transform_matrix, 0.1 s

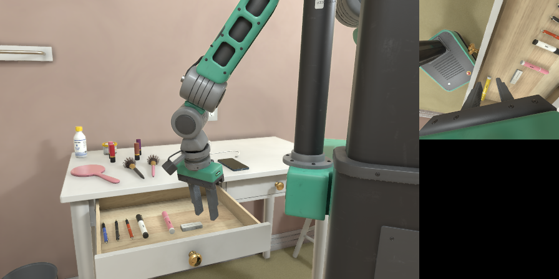R 52 397 767, 23 -7 -97, 28 96 0, 38. Camera -627 146 1120, 92 33 -21, 34 -94 1
matrix: -0.932 0.280 0.232 0.052 0.272 0.960 -0.066 0.397 -0.241 0.002 -0.971 0.767; gripper: 0.038

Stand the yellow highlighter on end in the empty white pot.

matrix: -0.860 0.435 0.267 0.068 0.403 0.900 -0.169 0.399 -0.314 -0.037 -0.949 0.762
